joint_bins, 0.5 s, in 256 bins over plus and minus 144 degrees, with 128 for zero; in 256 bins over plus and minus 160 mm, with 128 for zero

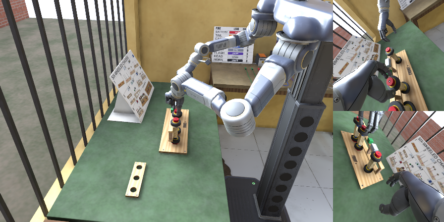R joints 83 61 -106 103 65 -46 -12, 442 -251 123, 0 0 -100, 82 58 0, 60, tips 15 9 124, 24 84 125, 6 84 126, -10 41 66, -21 39 59. L joints 43 62 -93 91 80 -53 -31, 465 48 150, 1 -2 -100, -28 96 -2, 37, tips 14 -21 124, 24 -73 125, 6 -73 125, -10 -40 63, -21 -39 58. Torso joints 680. Base. Camera 423 1048 776, 8 -84 -53, -99 -10 1

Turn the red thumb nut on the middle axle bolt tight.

128 128 128 128 128 128 128 161 128 128 128 128 128 128 128 128 128 128 128 128 128 128 128 127 117 128 140 81 115 189 101 128 128 128 128 128 128 128 128 128 128 128 130 128 129 129 128 128 128 128
